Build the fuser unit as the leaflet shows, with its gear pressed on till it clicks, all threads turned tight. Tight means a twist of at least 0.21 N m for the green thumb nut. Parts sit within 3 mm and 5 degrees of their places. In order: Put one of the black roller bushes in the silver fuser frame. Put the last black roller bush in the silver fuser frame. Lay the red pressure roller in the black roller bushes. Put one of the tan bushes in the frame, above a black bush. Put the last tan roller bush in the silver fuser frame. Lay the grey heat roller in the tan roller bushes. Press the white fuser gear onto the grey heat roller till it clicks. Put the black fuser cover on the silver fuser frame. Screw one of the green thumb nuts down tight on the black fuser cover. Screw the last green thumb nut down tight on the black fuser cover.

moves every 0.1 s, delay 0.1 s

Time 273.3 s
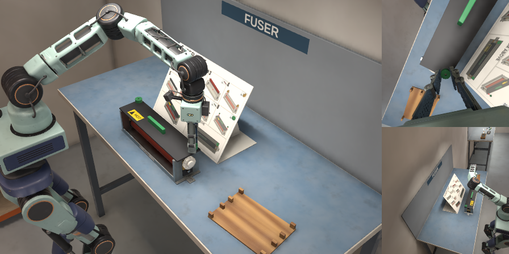C537 R497722517498600500517500598026e435639577

R502500497499505499500
R502500497499505499500
R502500497499504499500
R502500497499504500500
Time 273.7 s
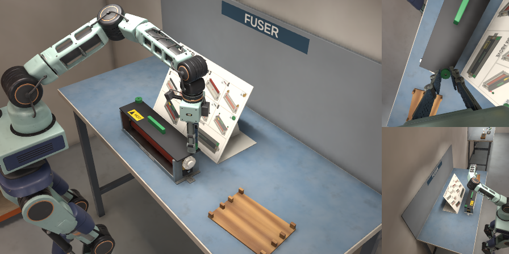C537 R497722517498600500524500597026e436641578

R502500497499505500500
R502500497499506499500
R502500497499508499500
R502500497499510499500
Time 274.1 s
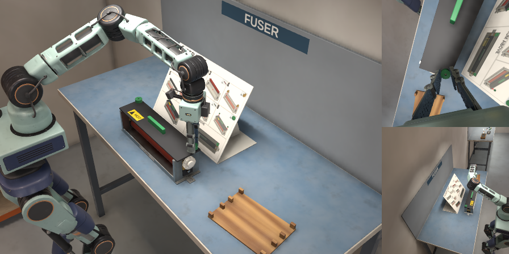C537 R497722517498600500531500595026e436641578

R502500497499508499500
hold
hold
R502500497499513499500
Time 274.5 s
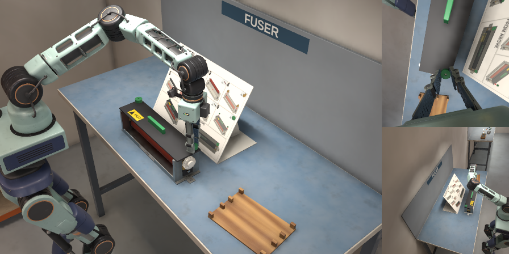C537 R497722517498600500540501591026e436641578

R502500497499524499500e502509503
R502500497499518500500
hold
hold
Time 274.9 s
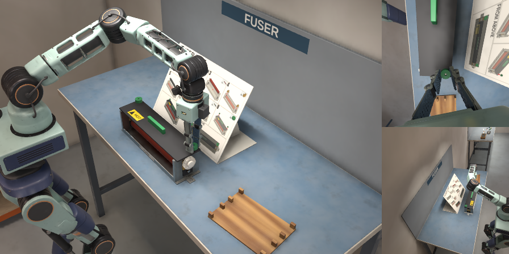C537 R497722517498600500560501580026e436644579

R500500500500500500500
hold
hold
hold
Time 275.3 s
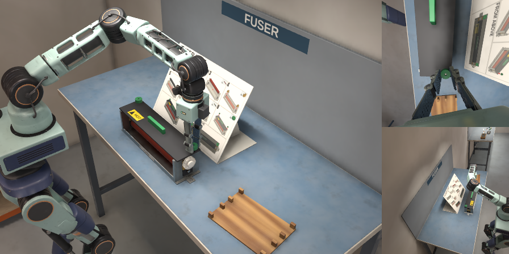C537 R497722517498600501560501580026e436643579

R500500499500500500510
R500500499500500500509
hold
hold
hold
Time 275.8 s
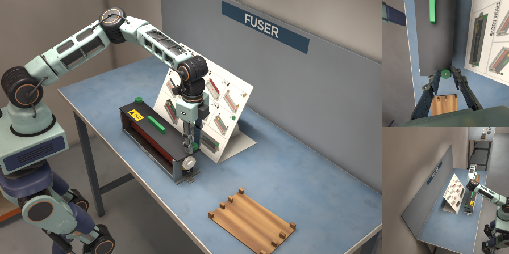C537 R497722517498600500560501580035e436643579

R501500500
R501499499499499500500
R501498499499482499500
R500499500500461499500
R500500500500451500500e497489496
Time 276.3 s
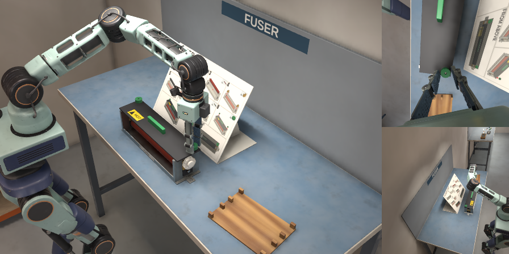C537 R497721517499600499543501590035e436642579

R500500500500448500500
R500500501500448501500
R500499499500447501500e497489493
R500500499501447500500
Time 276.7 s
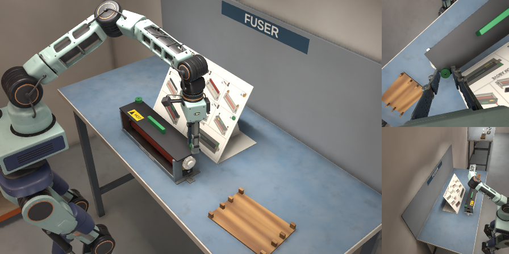C537 R497721517498600499466500594035e434637576

R500500500501448500500
R500500501500448500500e496487492
R500500500500447500500
R500500500500447500500e496487490
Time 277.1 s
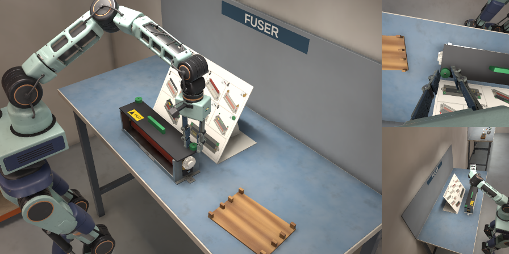C537 R497721517498600499409499541035e433631573

R500499500501447500500
R500500500501448500500
R500500499500449500500e497490490
R500500500500466500500
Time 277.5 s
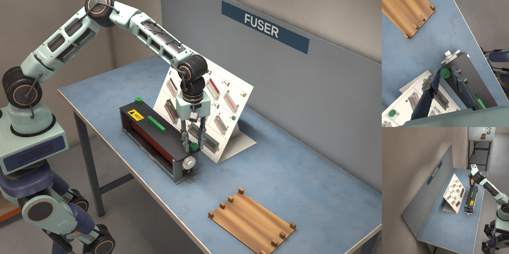C537 R497721517499600500407499463035e431625567

R500500501500486500500
hold
hold
hold
hold
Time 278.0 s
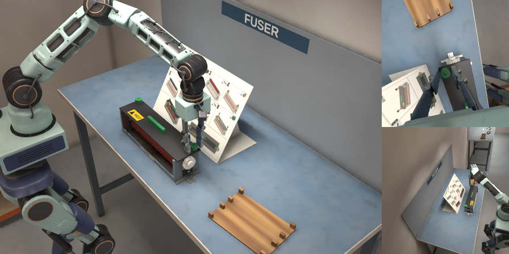C537 R497721517499600499417499444035e430623566

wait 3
R500499500500507500483
R500499500500513500500
R500500501500515500500
R500501500500514500500
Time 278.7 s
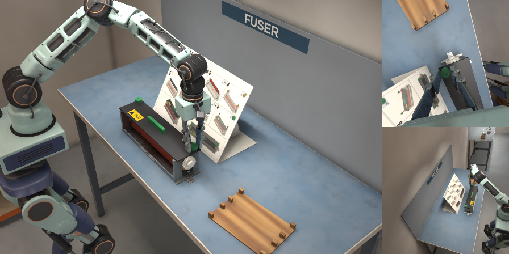C537 R497721517499600500412499452027e430624567

R500501500500513500500
R500501500500513500500
R500501500500513500500
R500501500500513500500
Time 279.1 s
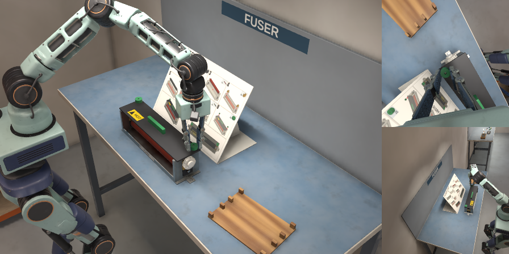C537 R497721517499600500404499472026e431625568

R500501500500513500500
R500501500500513500500
R500501500500513500500e502506506
R500501500500512500500
